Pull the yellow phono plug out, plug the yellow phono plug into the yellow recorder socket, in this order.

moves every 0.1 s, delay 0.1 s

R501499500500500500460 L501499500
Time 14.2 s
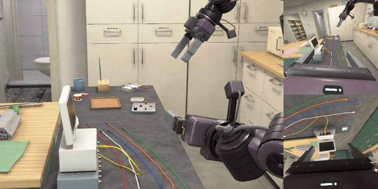C516 R529561564441579483516491402110e641517598 L527570451482510598596521515110e614562353

R498503500496505499460
R492510500491513497460
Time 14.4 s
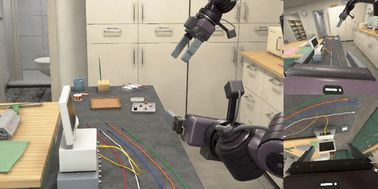C516 R529561564441579483515490402110e641517598 L527570451482510598596521515110e613562353

R484518500484523495500
R477526501478533493500 L501500500
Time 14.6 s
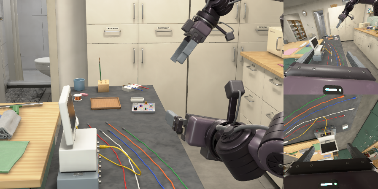C516 R526564564441579484501481402109e638517600 L527570451482510598596521515110e613562353

R474529501475538492460
R474530500474539493460
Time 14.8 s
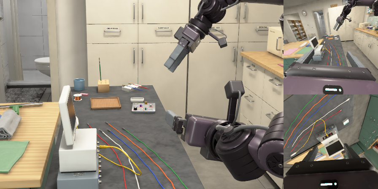C516 R522569564441580485481468407087e632518602 L527570451482510598596521516110e613562353

R474530500474539493460
R475529500474540493474
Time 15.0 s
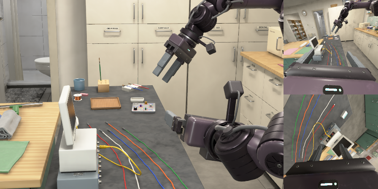C516 R514577564442580486447450431051e624519605 L527570451482510598596521515110e613562353

R475529500474540493500
R474529500474540494500
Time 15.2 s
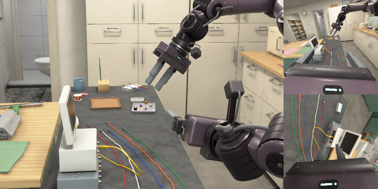C516 R508584564442581488427443462033e616522607 L527570451482510598596521515110e614562353

R474530500474540494500
R474530500475540494500
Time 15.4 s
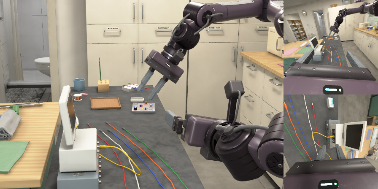C516 R502591565443581489418442498033e609525607 L527570451482510598596521515110e614562353

R474529500475540495500
R475530500474540495500
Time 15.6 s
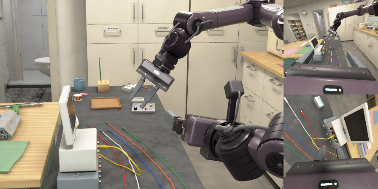C516 R495598565443582491421449533033e601528608 L527570451482510598596521515110e614562353

R475530500474540496500
R476530500475540496500
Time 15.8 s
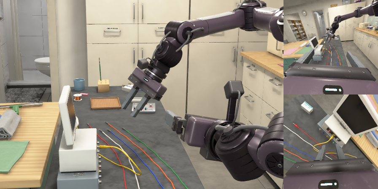C516 R491603565443582491430458558033e595532607 L527570451482510598596521515110e614562353

R478527499477537496500
R481523499481531497500
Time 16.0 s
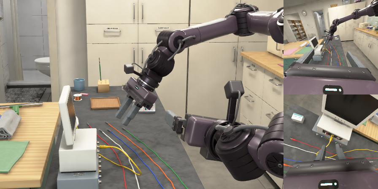C516 R484612565444582493457478588033e589536606 L527570451482510598596521515110e614562353

R487518499485524498500
R491512499489518499500
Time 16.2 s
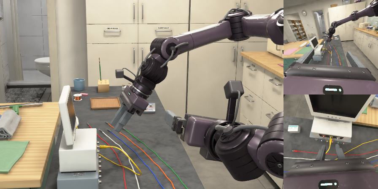C516 R480617565444583494477492597033e584540604 L527570451482510598596521515110e614562353

R495506500494511500500
R500502500498504500500
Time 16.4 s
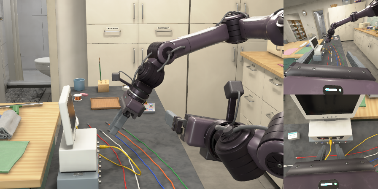C516 R478620565444583495489499599033e582542603 L527570451482510598596521515110e614562353

hold
hold
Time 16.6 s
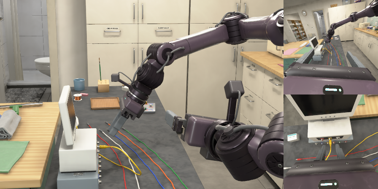C516 R478620565444583495491500600033e581543603 L527570451482510598596521515110e614562353

R501499499
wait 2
R502498499
hold
